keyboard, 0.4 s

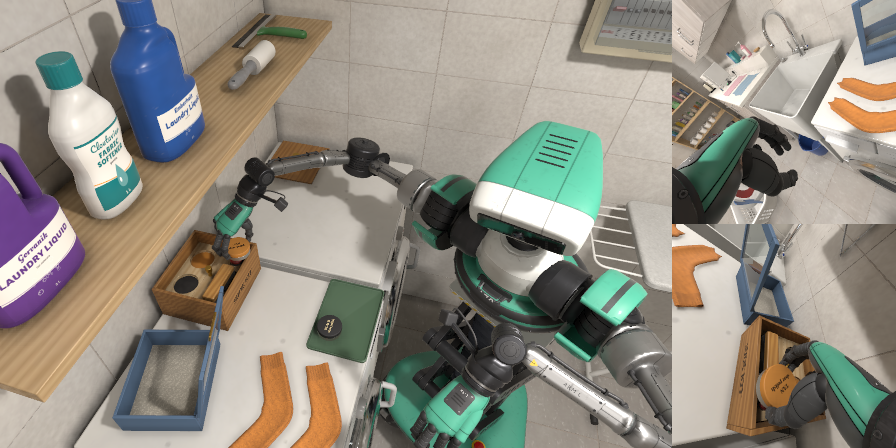R -267 887 819, -9 99 7, -68 -1 -73, 59, tips 15 7 124, 24 82 125, 6 81 125, -10 42 57, -22 41 52. L 169 820 313, -8 100 -6, 77 10 63, 29, tips 15 -25 125, 23 -69 125, 6 -69 125, -10 -40 67, -21 -39 59. Base. Camera 1043, 0 70 71, 100 0 0

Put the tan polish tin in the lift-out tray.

R> a80 f9 w20 x15 L> x1
